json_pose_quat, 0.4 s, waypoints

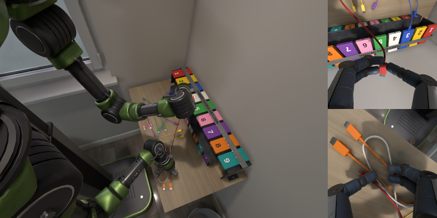R 353 -122 5, 0 0 -100, -60 80 0, 19, tips 0 -18 129, 12 18 131, -12 18 131. L 542 76 315, 49 25 -84, 11 93 34, 7, tips 0 16 127, 12 -4 131, -12 -12 130. Base. Camera 258 -328 910, 20 54 -82, 94 -33 1
{"right": {"position": [0.353, -0.122, 0.005], "rotation": [0.000, -0.317, 0.948, -0.001], "gripper": 0.019, "thumb": [0.000, -0.018, 0.129], "index": [0.012, 0.018, 0.131], "middle": [-0.012, 0.018, 0.131]}, "left": {"position": [0.542, 0.076, 0.315], "rotation": [0.240, 0.097, 0.953, 0.156], "gripper": 0.007, "thumb": [0.000, 0.016, 0.127], "index": [0.012, -0.004, 0.131], "middle": [-0.012, -0.012, 0.130]}, "base": [0.000, 0.000, 0.000]}

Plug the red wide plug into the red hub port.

{"right": {"position": [0.353, -0.122, 0.004], "rotation": [0.000, -0.318, 0.948, -0.001], "gripper": 0.022, "thumb": [0.000, -0.021, 0.131]}, "left": {"position": [0.525, 0.099, 0.412], "rotation": [0.365, 0.036, 0.922, 0.122], "gripper": 0.000, "thumb": [0.000, 0.009, 0.125], "index": [0.012, 0.003, 0.126], "middle": [-0.012, -0.005, 0.127]}}
